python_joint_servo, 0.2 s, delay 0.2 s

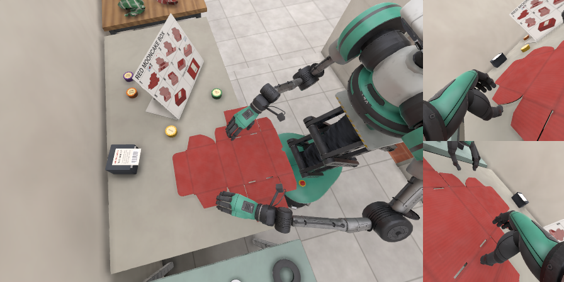R joints 21 14 -22 114 13 -73 6, 527 -83 836, 16 4 -99, 92 36 16, 85, tips 15 -3 124, 21 96 125, 4 97 126, -12 97 122, -28 97 106. L joints 35 36 -27 83 72 -31 -31, 658 193 840, 43 -28 -86, -72 46 -52, 48, tips 15 -17 124, 21 -79 125, 4 -80 126, -12 -81 122, -28 -83 109. Torso joints 230. Base. Camera 717 283 1639, -6 -40 -91, -98 22 -3
right.servo_j([0.359, 0.240, -0.377, 1.986, 0.235, -1.279, 0.111])
right.gripper.move(0.085)
right.move_thumb(0.015, -0.003, 0.124)
right.move_index(0.021, 0.096, 0.125)
right.move_middle(0.004, 0.097, 0.126)
right.move_ring(-0.012, 0.097, 0.122)
right.move_little(-0.028, 0.097, 0.106)
left.servo_j([0.616, 0.633, -0.463, 1.452, 1.256, -0.541, -0.548])
left.gripper.move(0.048)
left.move_thumb(0.015, -0.017, 0.124)
left.move_index(0.021, -0.079, 0.125)
left.move_middle(0.004, -0.080, 0.126)
left.move_ring(-0.012, -0.081, 0.122)
left.move_little(-0.028, -0.083, 0.109)
torso.move(0.230)
base.move(0.000, 0.000, 0.000)

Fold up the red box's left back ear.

right.servo_j([0.431, 0.215, -0.585, 1.976, 0.239, -1.450, 0.211])
left.servo_j([0.615, 0.618, -0.349, 1.267, 1.778, -0.792, -1.197])
left.gripper.move(0.052)
left.move_thumb(0.015, -0.013, 0.124)
left.move_index(0.021, -0.080, 0.125)
left.move_middle(0.004, -0.081, 0.125)
